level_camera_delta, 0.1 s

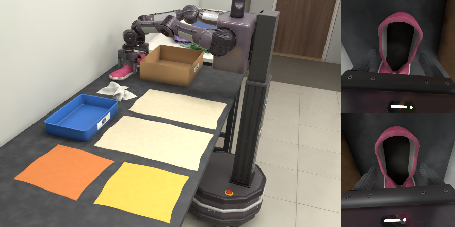R -162 816 2349, -5 100 1, -96 -5 29, 94. L -217 815 2156, -5 100 1, 88 5 -48, 94. Base. Camera 845, 3 45 89, 100 -6 0

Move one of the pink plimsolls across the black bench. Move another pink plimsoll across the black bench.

R499511500500500500500 L499511500500500500500 B500500500
